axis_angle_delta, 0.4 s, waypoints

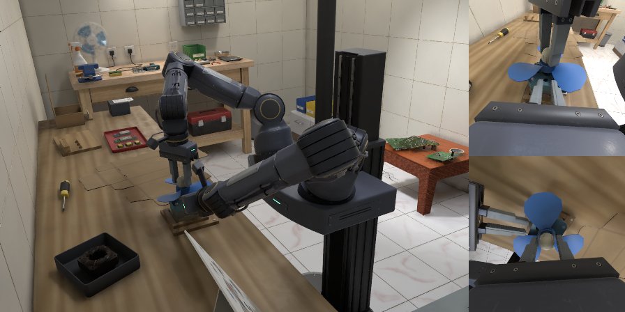R 435 -55 134, 0 0 -100, 50 -87 0, 38. L 430 6 98, 6 -91 -41, -100 -7 0, 16. Base. Camera 713 983 640, -37 -85 -38, -91 42 -5

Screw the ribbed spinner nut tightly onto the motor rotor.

right position: 0.0 0.0 0.0; rotation: 0.02 -0.01 1.00 24.2; gripper: 0.0
base: 0.0 0.0 0.0
